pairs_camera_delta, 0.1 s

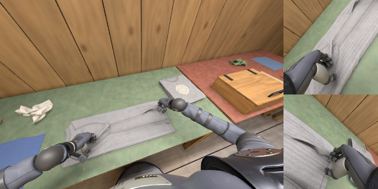R 149 108 710, -1 65 76, -30 -73 62, 32, tips 15 24 124, 21 70 125, 4 70 125, -12 70 122, -27 72 109. L -286 290 537, 2 72 69, -13 69 -71, 31, tips 15 -23 124, 21 -70 125, 4 -70 126, -13 -70 122, -28 -72 109. Base. Head -12 48. Camera 1426, 0 -67 -74

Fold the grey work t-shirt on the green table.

R: position x=+5 y=+13 z=-11 rotation rx=-0.4 ry=+0.3 rz=-0.2 grip=-1 thumb thumb_x=+0 thumb_y=+0 thumb_z=+0 index index_x=+0 index_y=+0 index_z=+0 middle middle_x=+0 middle_y=+0 middle_z=+0 ring ring_x=+0 ring_y=+0 ring_z=+0 little little_x=+0 little_y=+0 little_z=+0 | L: position x=+5 y=+12 z=-12 rotation rx=-5.0 ry=+1.1 rz=-1.0 thumb thumb_x=+0 thumb_y=+0 thumb_z=+0 index index_x=+0 index_y=+0 index_z=+0 middle middle_x=+0 middle_y=+0 middle_z=+0 little little_x=+0 little_y=+0 little_z=+0 | base forward=+0 left=+0 turn_left=+0.0
